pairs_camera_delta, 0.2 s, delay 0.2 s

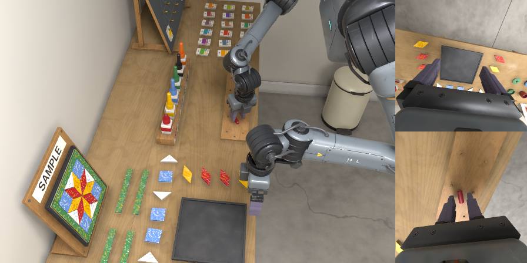R 148 -60 1505, -8 51 85, 93 -27 25, 29. L 151 168 1076, 0 67 74, -11 74 -67, 94. Base. Camera 1119, 0 -67 -74

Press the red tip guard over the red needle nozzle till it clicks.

R: position x=-2 y=+14 z=+13 rotation rx=+0.4 ry=+0.8 rz=+0.7 grip=+4 | L: position x=+0 y=+0 z=+0 | base forward=+0 left=+0 turn_left=+0.0
